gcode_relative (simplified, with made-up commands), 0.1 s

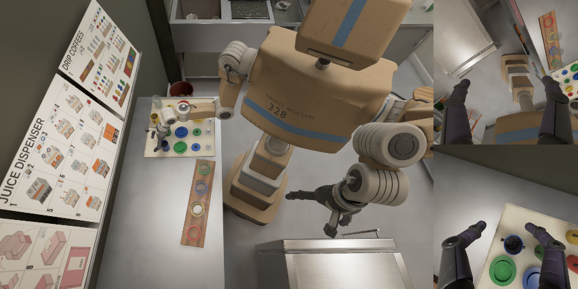R 293 -602 135, 38 -37 -85, -70 -72 0, 70, tips 0 -44 147, 0 43 147. L 383 142 559, 0 0 -100, 0 -100 0, 126, tips 0 75 146, 0 -74 147. Base. Camera 601 -48 1134, -41 -22 -89, -47 88 0

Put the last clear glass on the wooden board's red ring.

T1 G91 G1 X-16.4 Y-18.0 Z-0.6 A-0.5 B-0.2 C-3.3 S70.6
